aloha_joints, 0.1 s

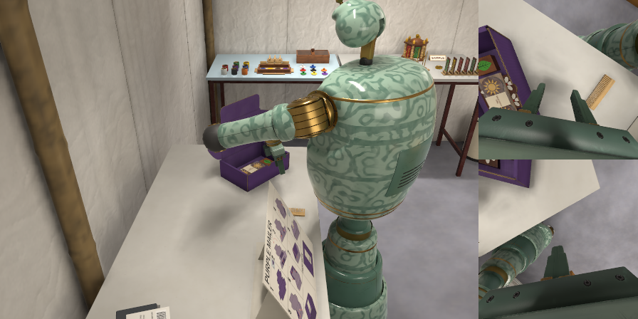R joints 65 60 -80 129 103 -105 72, 336 -238 183, 0 1 -100, 50 -87 -1, 0. L joints 69 29 -96 110 94 -84 -10, 339 48 118, -9 -20 -98, -89 46 -1, 51. Torso joints 418. Base. Camera -644 1022 982, 68 -53 -51, -63 -78 -3
[1.212, 0.507, -1.676, 1.922, 1.646, -1.458, -0.182, 0.46, 1.133, 1.043, -1.398, 2.252, 1.792, -1.833, 1.248, 0.00, 0.418, 0.000, 0.000, 0.000]

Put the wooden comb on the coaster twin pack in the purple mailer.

[1.183, 0.550, -1.770, 2.074, 1.534, -1.520, -0.145, 0.46, 1.134, 1.043, -1.399, 2.252, 1.792, -1.834, 1.249, 0.00, 0.418, 0.000, 0.000, 0.000]
